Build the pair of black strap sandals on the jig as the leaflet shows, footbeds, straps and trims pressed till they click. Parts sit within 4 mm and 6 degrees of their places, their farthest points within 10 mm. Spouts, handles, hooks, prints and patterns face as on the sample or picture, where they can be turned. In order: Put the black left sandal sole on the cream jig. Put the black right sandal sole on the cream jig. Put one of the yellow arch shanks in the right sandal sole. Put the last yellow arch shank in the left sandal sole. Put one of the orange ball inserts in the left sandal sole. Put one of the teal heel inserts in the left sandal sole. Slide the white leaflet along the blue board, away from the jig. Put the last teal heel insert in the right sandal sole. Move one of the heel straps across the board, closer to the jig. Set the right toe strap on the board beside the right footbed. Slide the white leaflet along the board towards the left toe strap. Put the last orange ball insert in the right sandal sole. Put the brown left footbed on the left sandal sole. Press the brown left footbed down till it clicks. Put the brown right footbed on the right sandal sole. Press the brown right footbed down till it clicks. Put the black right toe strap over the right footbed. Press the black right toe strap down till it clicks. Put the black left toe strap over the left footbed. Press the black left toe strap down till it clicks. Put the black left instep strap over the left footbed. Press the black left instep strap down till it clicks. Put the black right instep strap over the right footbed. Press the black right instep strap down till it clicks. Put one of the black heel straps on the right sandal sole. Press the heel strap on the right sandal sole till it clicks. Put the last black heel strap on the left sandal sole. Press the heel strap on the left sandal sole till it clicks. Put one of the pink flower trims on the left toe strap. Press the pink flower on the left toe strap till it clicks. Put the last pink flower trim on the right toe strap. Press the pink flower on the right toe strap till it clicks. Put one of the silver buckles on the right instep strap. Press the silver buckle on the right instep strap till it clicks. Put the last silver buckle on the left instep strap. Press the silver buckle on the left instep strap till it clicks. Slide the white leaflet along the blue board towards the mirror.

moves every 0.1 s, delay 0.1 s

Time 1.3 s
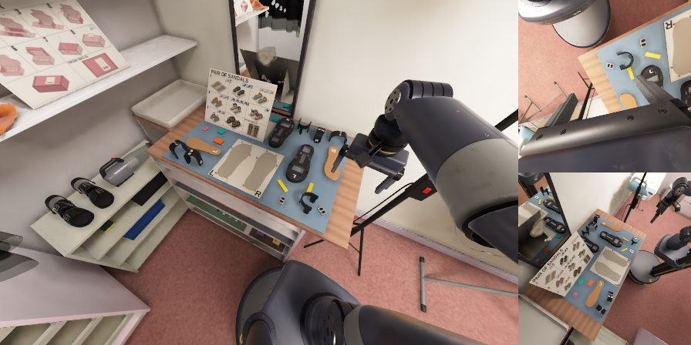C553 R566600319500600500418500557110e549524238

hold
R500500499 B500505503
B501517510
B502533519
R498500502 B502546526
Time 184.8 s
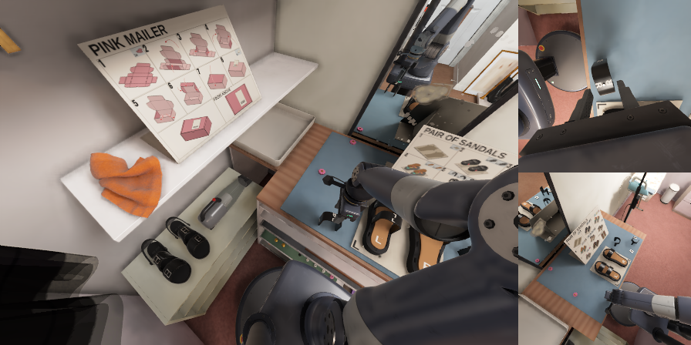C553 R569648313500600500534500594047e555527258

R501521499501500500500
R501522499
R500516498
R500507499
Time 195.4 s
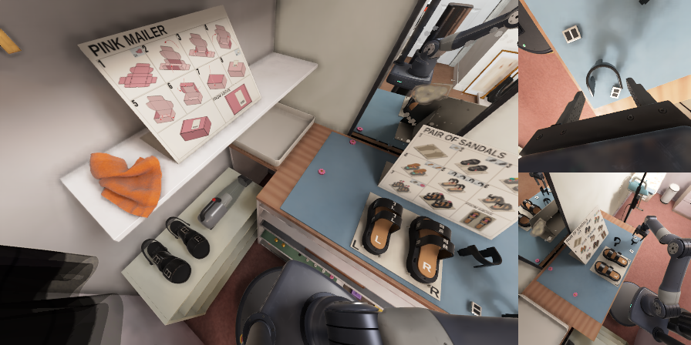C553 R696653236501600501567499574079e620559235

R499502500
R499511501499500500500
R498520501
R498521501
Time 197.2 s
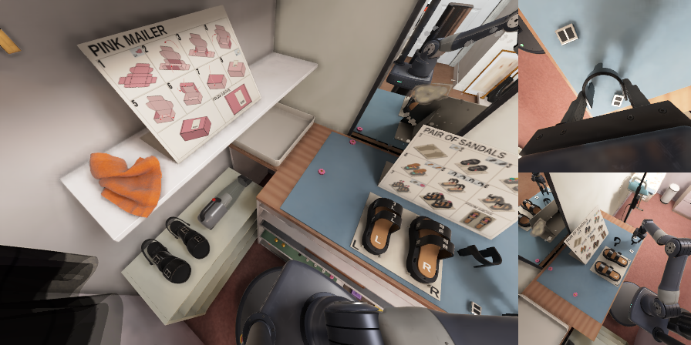C553 R695660237500600500564500577067e621560236

R470476520500475500500
R463478525500469500500
R460482526500467501500
R460486527500466501500
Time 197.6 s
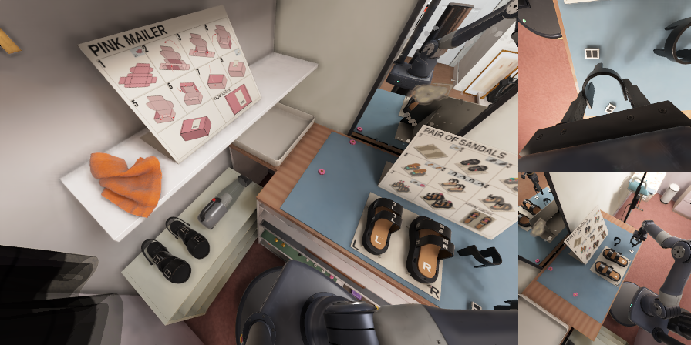C553 R680651247501600500526500597067e609547240

R460489527500466501500
R461490526500466500500
R461492526500466500500
R460494527500466501500
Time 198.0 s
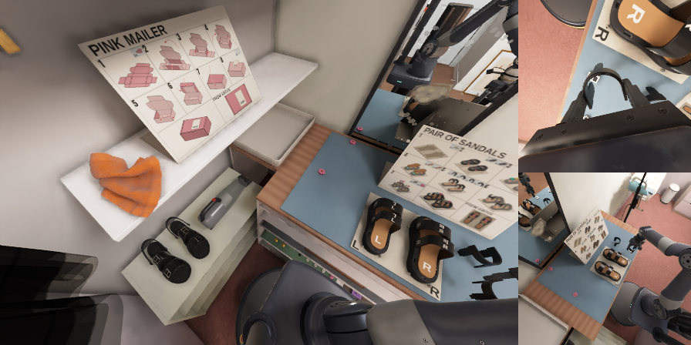C553 R663646258501600500475501597067e596538245

R461497527500466501500
R461500526501467501500
R461503526501467500500
R467508522500472500500
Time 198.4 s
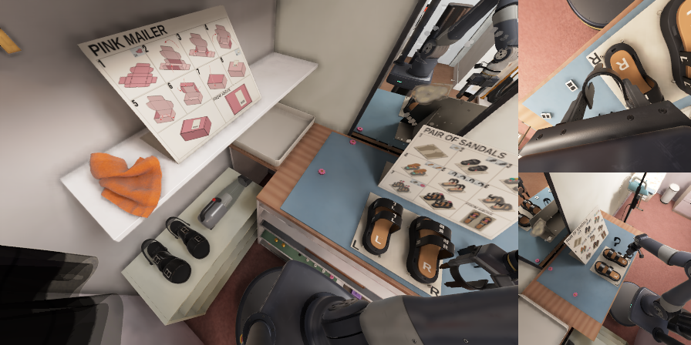C553 R647647269501600500431500573067e586533248

R478513515500481500500
R489512507500490501500
R496506502501496501500
hold
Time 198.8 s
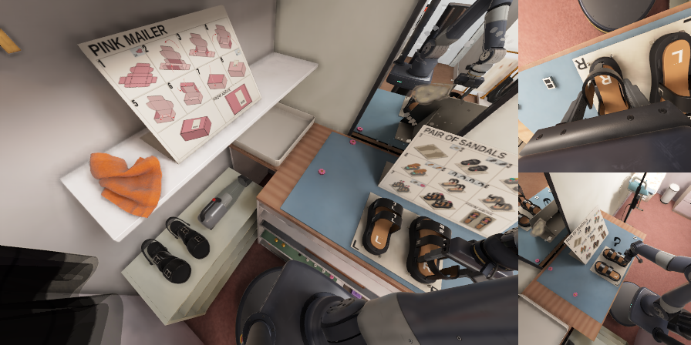C553 R640651274500600500419500558067e585533250

hold
hold
R500502500
R500504501499501499500
R500506501
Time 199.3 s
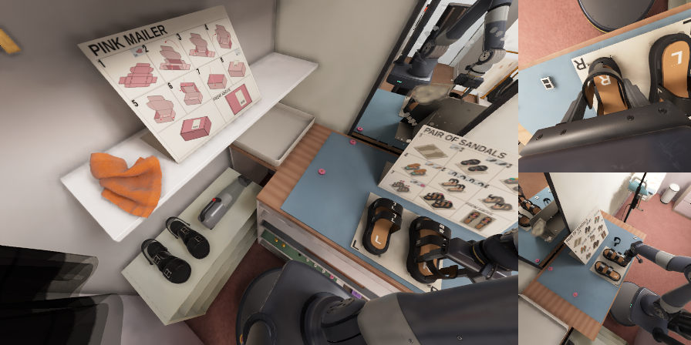C553 R640652274500600501419500558067e586533250

R500506500500500500500
R500507499
R499507499
hold
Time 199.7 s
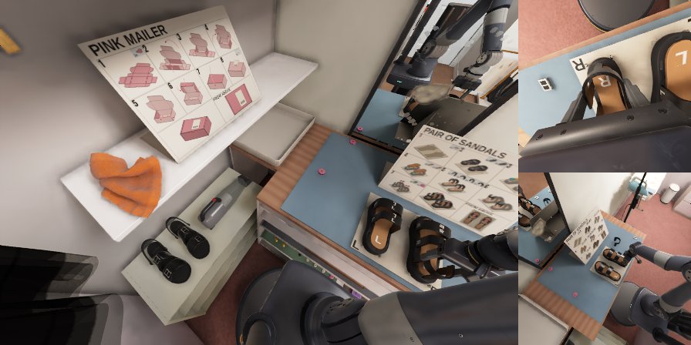C553 R640655274500600500419500559067e587534251

R500501500
hold
hold
R500501500500500500510
R500501500500500500509
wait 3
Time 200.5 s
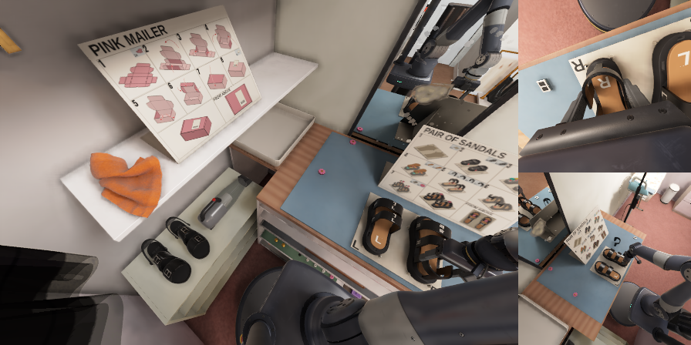C553 R640655274500600500419500559067e588535251

hold
hold
hold
R500495499
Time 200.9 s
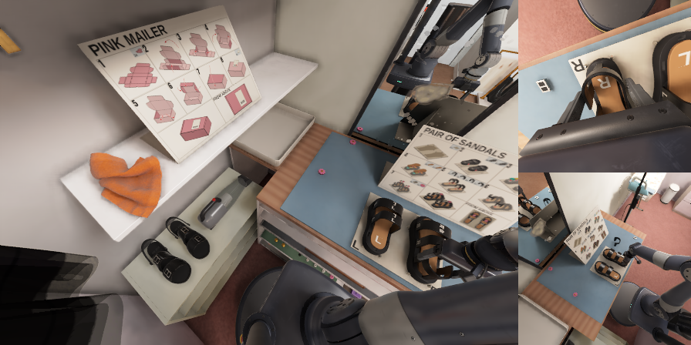C553 R640656274500600500419500559076e588535252

R500488499
R500484500
R500484500
R500488500
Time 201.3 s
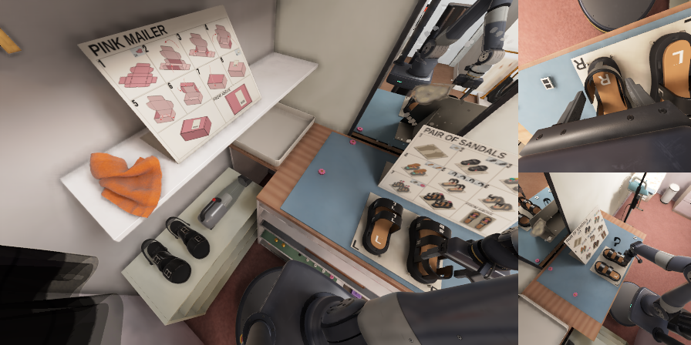C553 R640650274500600500419500559076e584533250

hold
hold
hold
hold
R500500499500500500479
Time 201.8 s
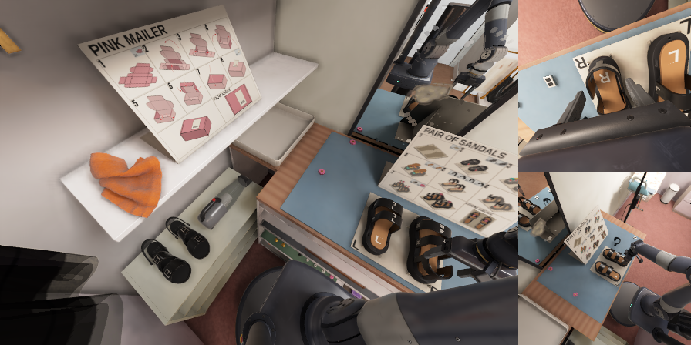C553 R640649274500600500419500559076e584532250

hold
hold
R499499500
R499500500
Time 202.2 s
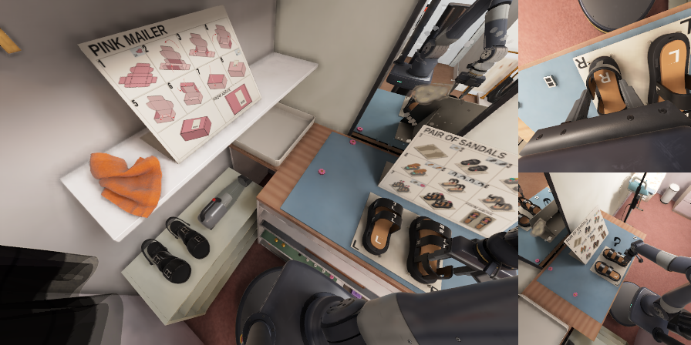C553 R640649274500600500419500559055e584532250

R499505500
R500511499501499500500
R500513499
R500515499
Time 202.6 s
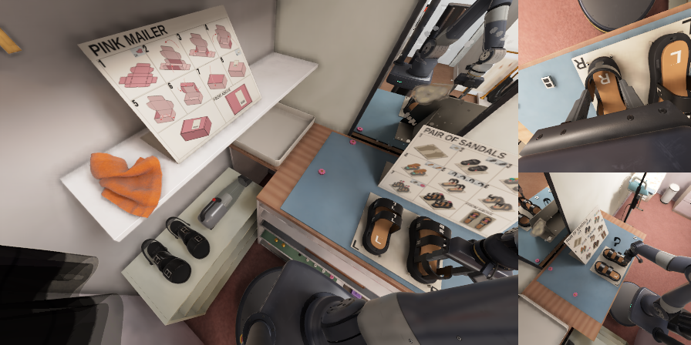C553 R641650274500600501419500558055e585533250

R500518499
R500520499
hold
R502501500
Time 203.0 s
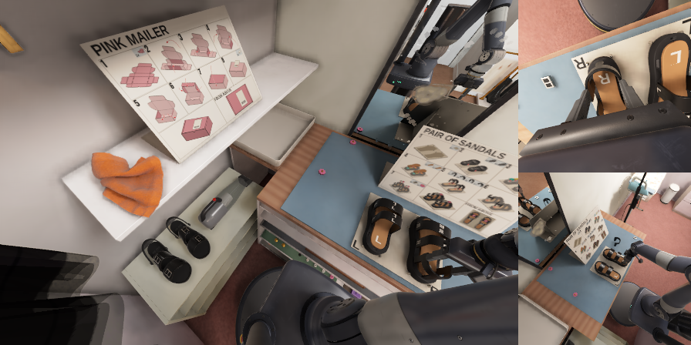C553 R641651274500600501419500558055e586533250

R502501500500500500500
hold
hold
hold
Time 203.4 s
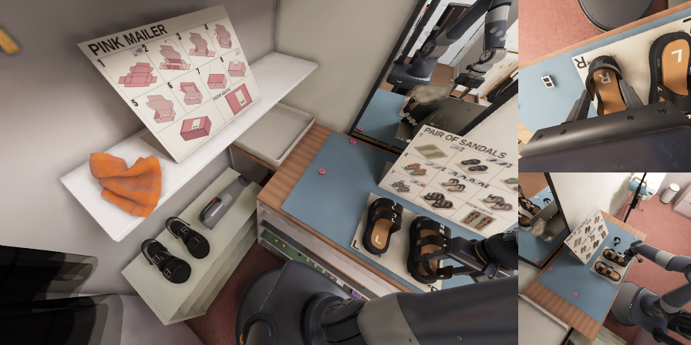C553 R641650274500600501419500558055e585533250

hold
R499499500
hold
R500498500
R500497500
R499496500
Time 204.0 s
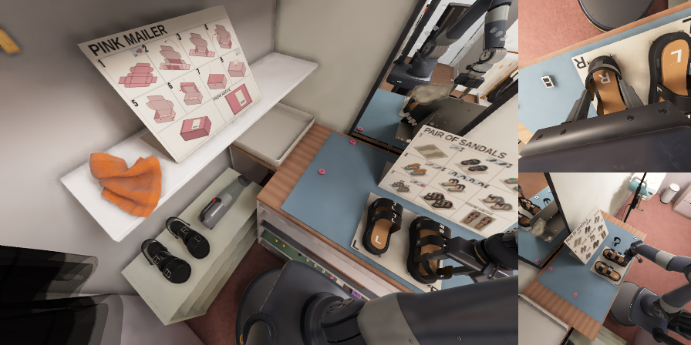C553 R641650274500600501419500558055e584533250

R498495499
R498496499
hold
hold
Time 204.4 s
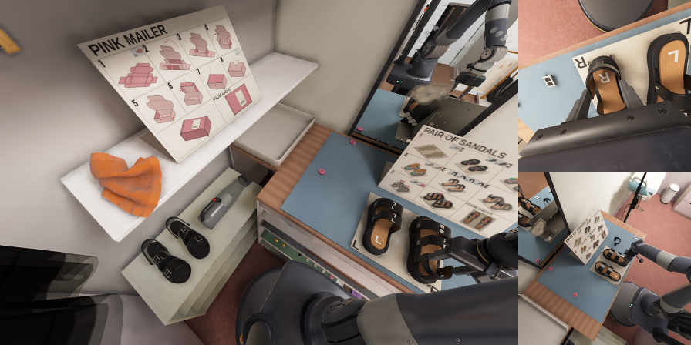C553 R640648274500600501419500558055e583532249

R500498500500500500524
R504490501500499500500
R511482502500497500500
R528480505499492500500
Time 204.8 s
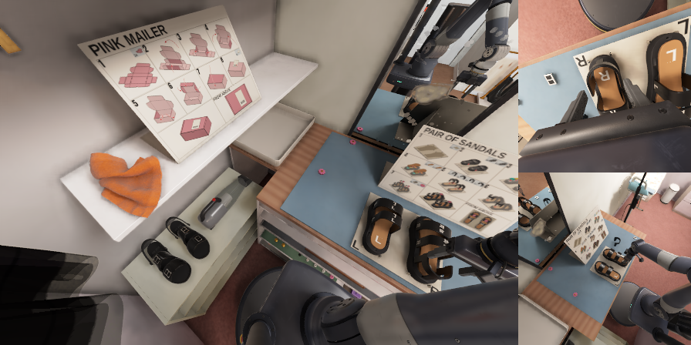C553 R643644274500600501417500556078e583532249

R545485508499487500500
R556494510500484500500
R559502511500483500500
R559509511500483500500
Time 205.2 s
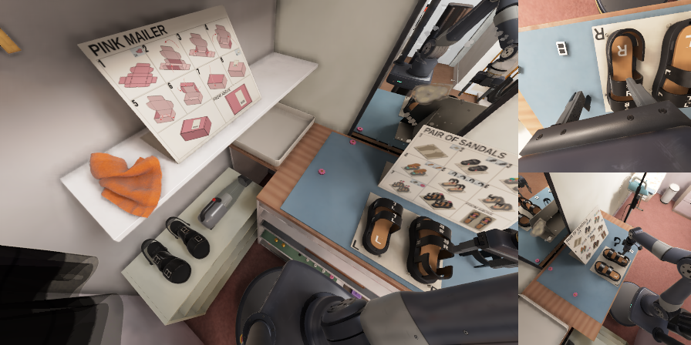C553 R664641279500600500407500537079e596540253

R558513511500484500500
R555518510500485500500
R549521509500486499500
R535521507500490499500
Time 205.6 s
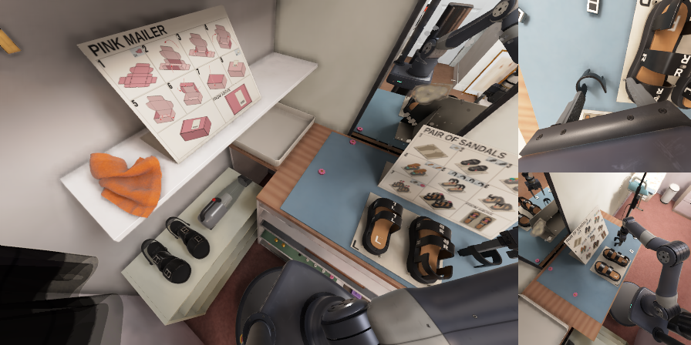C553 R688648283499600500401499515079e615557258

R521517504500494499500
R509509502
R502503500
hold
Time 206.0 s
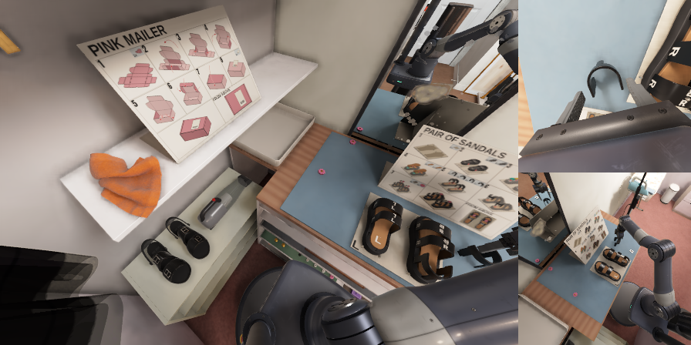C553 R694653285500600500400500509079e619564259

hold
hold
hold
R499511501
R499522501501500499500
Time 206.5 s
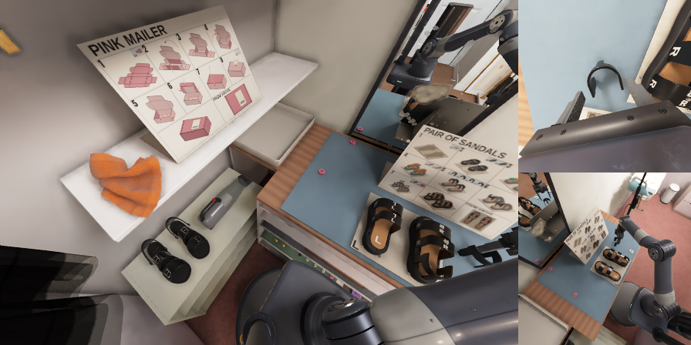C553 R694655285500600500400500509079e620564259

R499522501
R499514500
R499507500
hold
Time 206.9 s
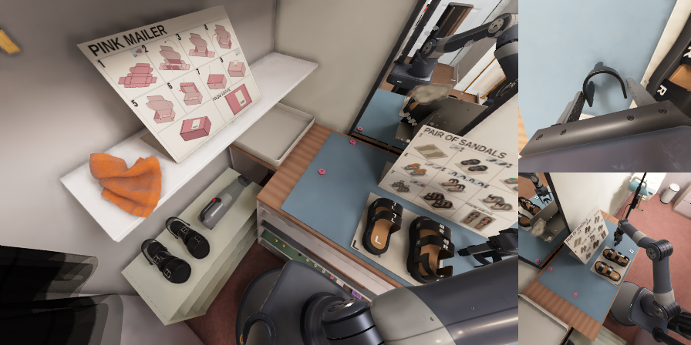C553 R694662285501600501400501509079e621567260

hold
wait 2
R499499499500500500460
R499499499500500500460
R499500500500500500460
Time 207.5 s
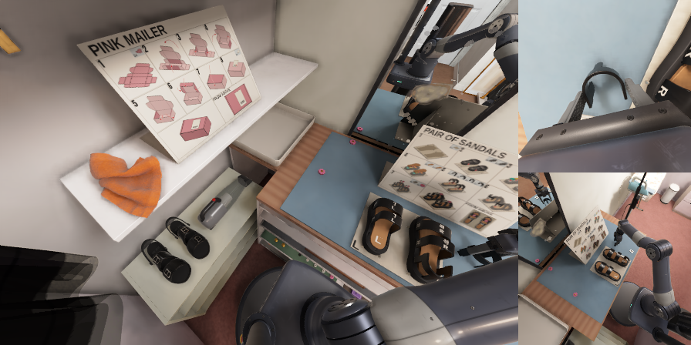C553 R694662285501600501400501509068e621567260

R499500500500500500460
R499500500500500500490
R499500500500500500490
R498491500500500500490
R497477500
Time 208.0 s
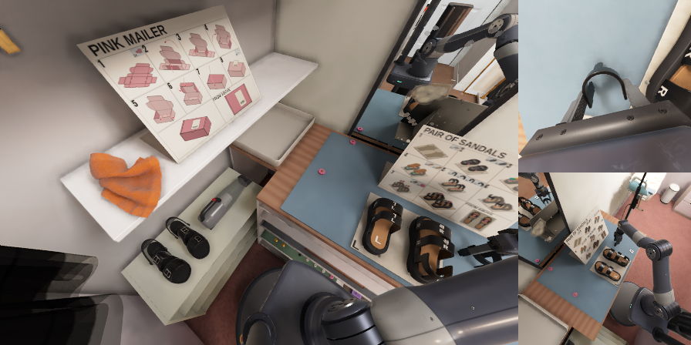C553 R693661285500600500400500509067e621566260

R493460500501501500500
R484448501500503500500
R473445503500505500500
R463450505500506501500
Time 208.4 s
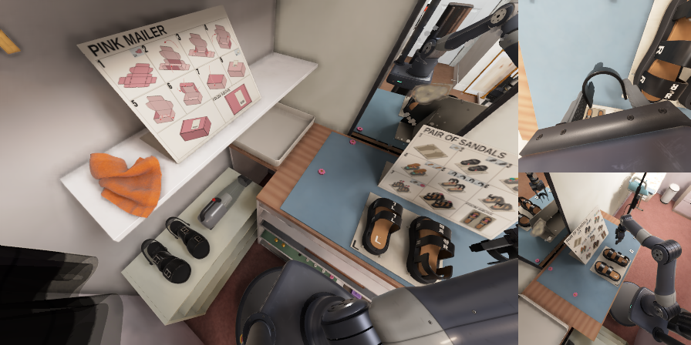C553 R687641286501600501401501513067e612554258

R454457505500508501500
R446465506500509501500
R441475507500510500500
R438484508500510500500
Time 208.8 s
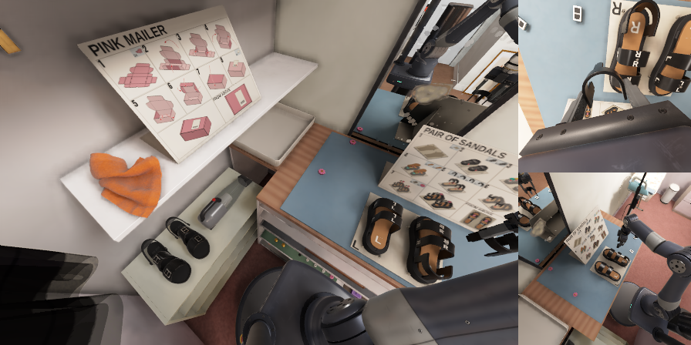C553 R665626289501600501404501526067e593538255

R436492508500511501500
R436498508500511501500
R437506508500511501500
R437513508500511501500
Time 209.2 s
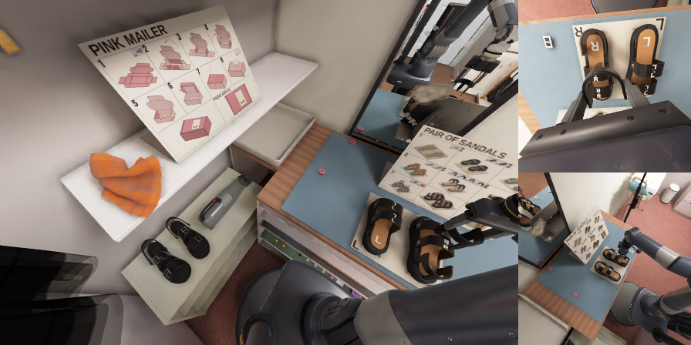C553 R638625292501600500409501542067e574529251

R440521508501510501500
R444529507501509501500
R453537506500508501500
R465542504500506501500
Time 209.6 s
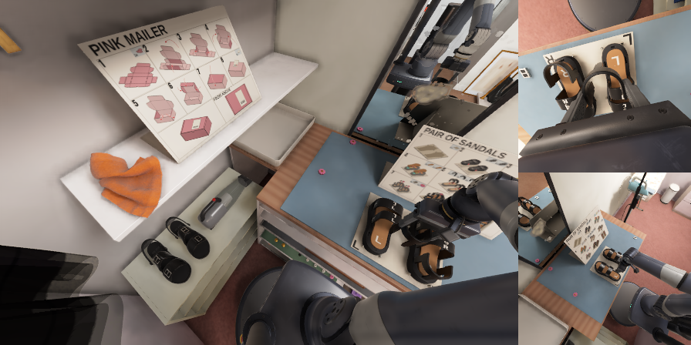C553 R614638295500600501416500554067e565527250

R479539502500504501500
R490528501
R496516500
hold
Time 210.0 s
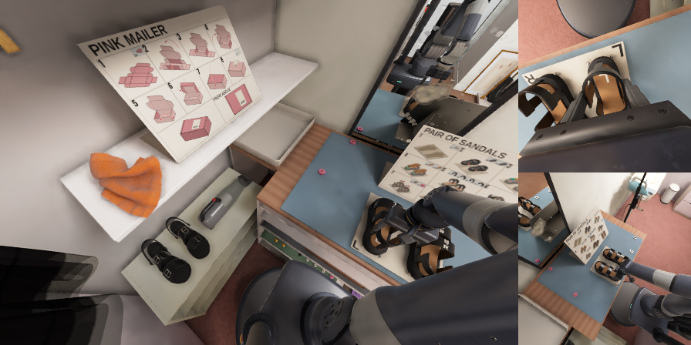C553 R608650296499600500418499557067e569529255

R500501499
hold
hold
R502502499
R502504499500500499500
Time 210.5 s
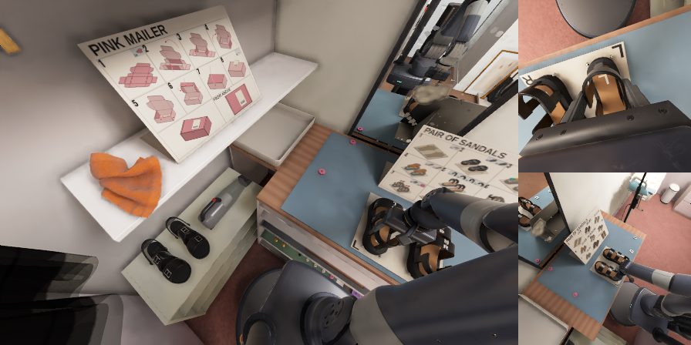C553 R608651296499600500418499557067e570529256

R502505500
R500506500
R500507499
R500507499
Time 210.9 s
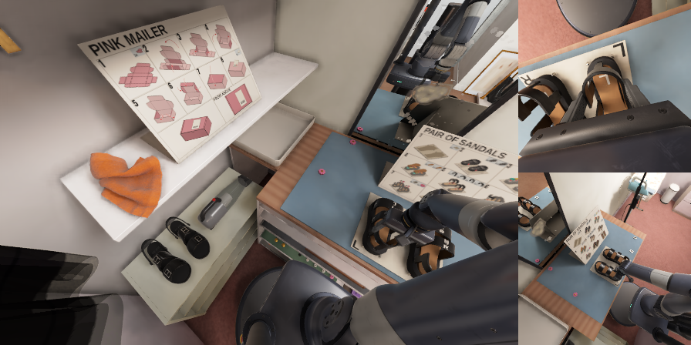C553 R609654296500600500418500557067e571530258

R500505500
hold
hold
R500501499500501500510
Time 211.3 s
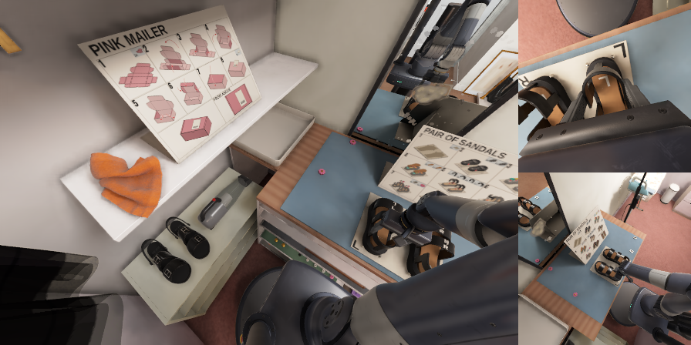C553 R609655296501600500418500557067e572530258

R500501499500501500509
hold
hold
R500498500
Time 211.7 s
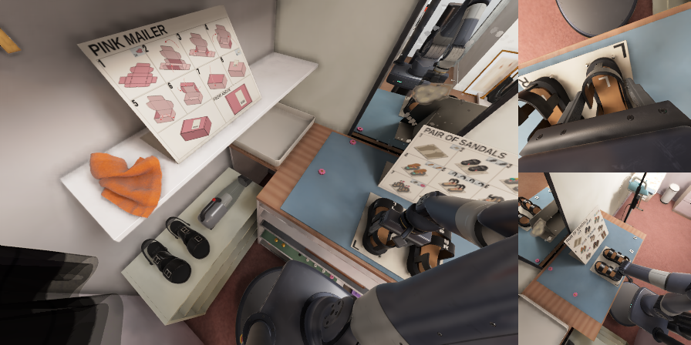C553 R609655296500600500418500558076e572530258

R500493500
R500487499
R500484499
R500486499
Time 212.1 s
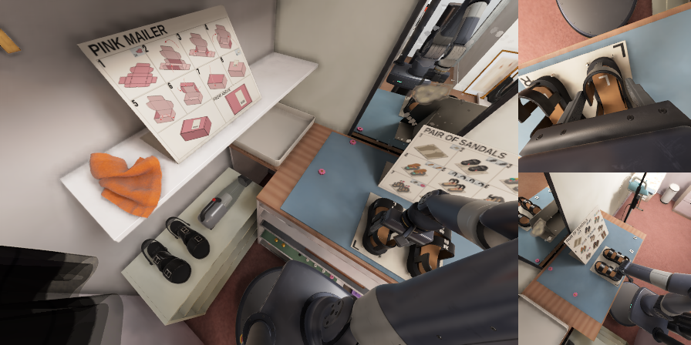C553 R609652296501600500418500558076e569529256

R500492499
R500497499
hold
hold
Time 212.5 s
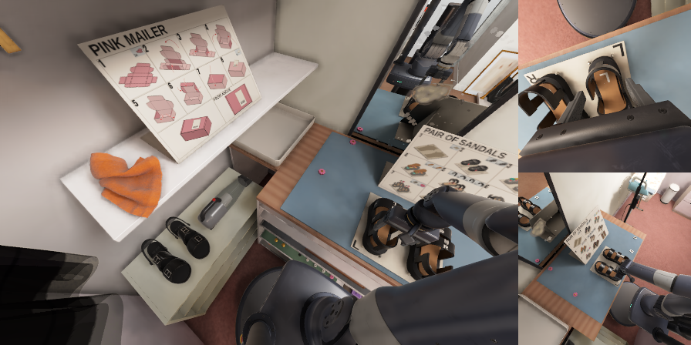C553 R609649295500600500418500558076e568528254

R500500500501500500479
hold
R500500499500500500500
hold
hold
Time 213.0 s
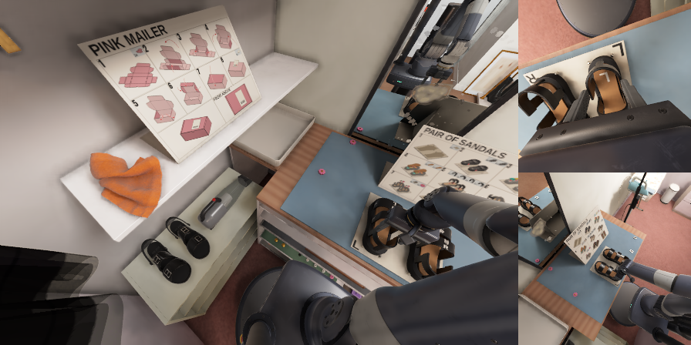C553 R609649295500600501418500558055e568528254

hold
R500502500
R500507500
R500512500
R500514500500500501500
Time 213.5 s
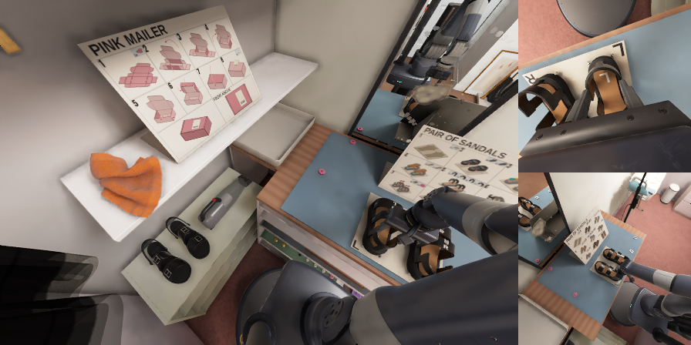C553 R609650296500600501418500558055e569529256

R500517500
R500519500
R500520500
hold
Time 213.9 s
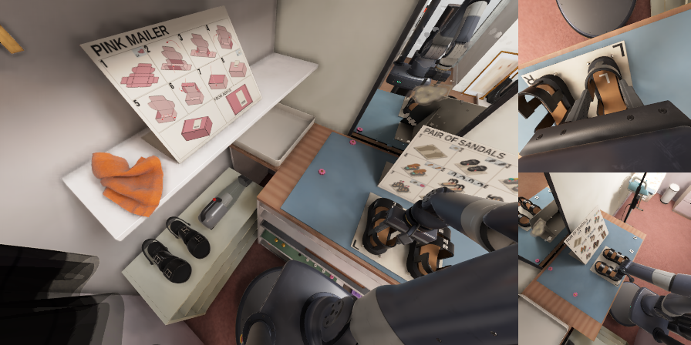C553 R609651296500600501418500558055e571529257

R502501501
hold
hold
hold
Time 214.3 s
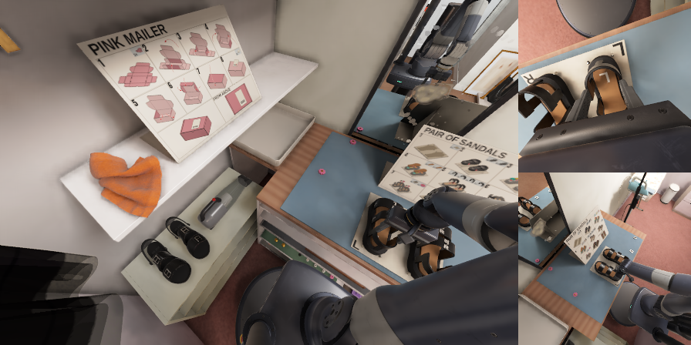C553 R609650296500600500418500558055e570529256

hold
hold
R499499500
hold
R500498499
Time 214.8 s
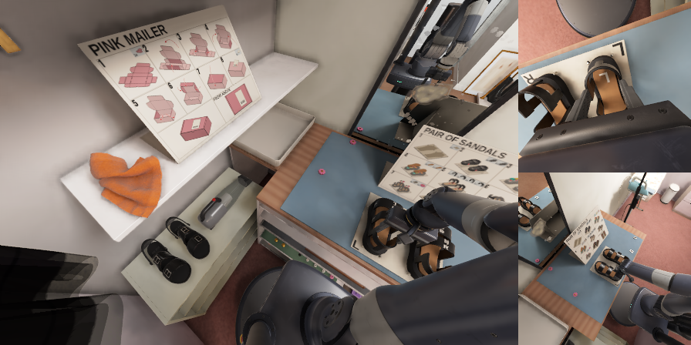C553 R609650296500600500418500558055e569529256

R500497499
R499496499
R498495499
hold
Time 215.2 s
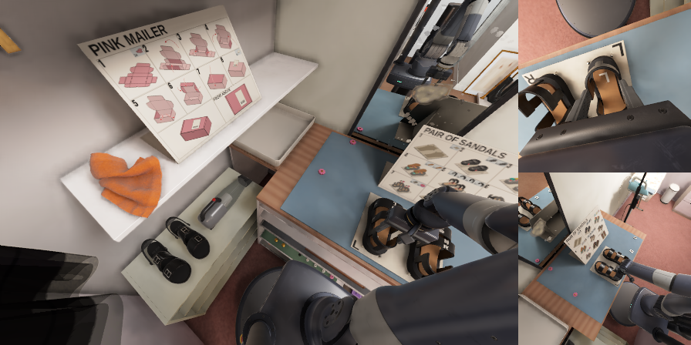C553 R609649296500600501418499558055e568528255

R500498499
hold
hold
hold
R499490501500500500487
